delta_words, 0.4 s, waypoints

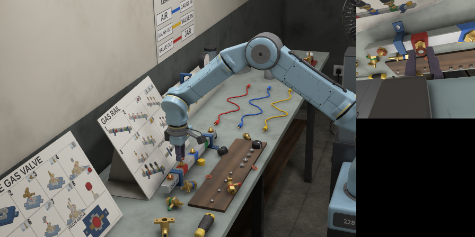R -37 841 1641, 0 100 0, 38 0 92, 21. Base. Camera 925, -2 39 92, 100 5 0

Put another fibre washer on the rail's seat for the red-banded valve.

R down 4 tipaway 0 close 2 B500500500
